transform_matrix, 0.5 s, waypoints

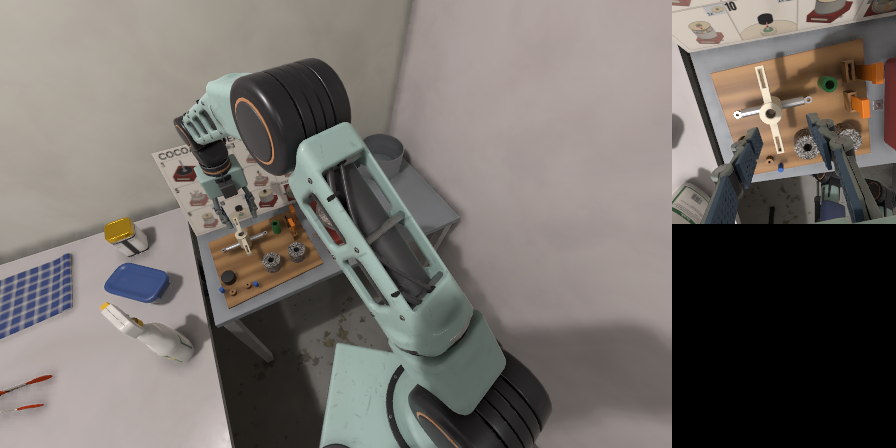R 401 490 175, 0 0 -100, 66 -75 0, 59. Base. Camera -8 148 769, 58 10 -81, 17 -99 0
matrix: 0.751 0.660 0.000 0.401 0.660 -0.751 0.000 0.490 0.000 0.000 -1.000 0.175; gripper: 0.059
base: 0.000 0.000 0.000

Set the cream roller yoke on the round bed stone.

matrix: 0.785 0.620 0.000 0.390 0.620 -0.785 0.000 0.509 0.000 0.000 -1.000 0.140
